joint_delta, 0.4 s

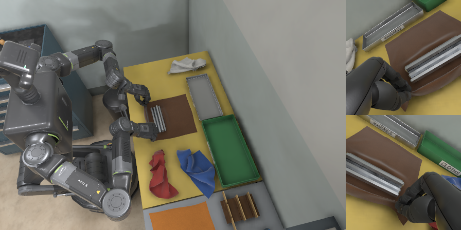R joints 85 45 -89 130 -138 81 -87, 436 -95 42, 0 16 -99, 100 -2 0, 0, tips 13 45 124, 21 47 124, 3 53 126, -13 47 122, -28 49 109. L joints 69 40 -71 129 37 -91 82, 437 84 42, 0 -14 -99, -100 0 0, 0, tips 15 -40 124, 21 -51 126, 6 -49 126, -12 -47 122, -28 -49 109. Torso joints 213. Base. Camera 488 -621 1037, 7 51 -86, 97 -23 -6

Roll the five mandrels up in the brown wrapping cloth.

R518492514456532484466500t504514494i499492496m501493497r500501500l500501500 L520491517459527511470501t504466482i498522490m499509495r500499500l500500500 B500500500
